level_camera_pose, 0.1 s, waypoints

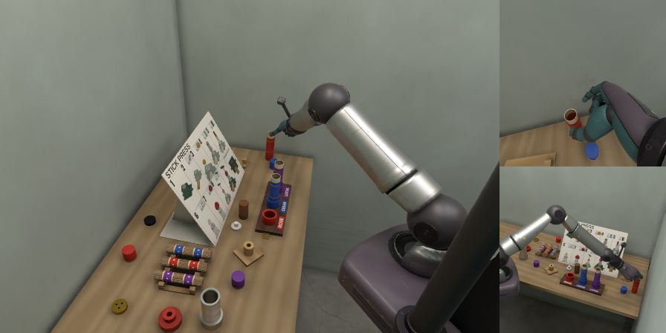R 144 676 1201, -54 71 45, 64 0 76, 41, tips 15 9 125, 15 85 126, 7 44 74, -10 40 66, -21 39 60. Base. Camera 834, 2 58 81, 100 -4 0
R536669550446571545564500576041t500500500i500500500m500500500r500500500l500500500 B500500500

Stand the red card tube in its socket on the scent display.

R535671551446571545564500576035t500504500i500496500l501500500
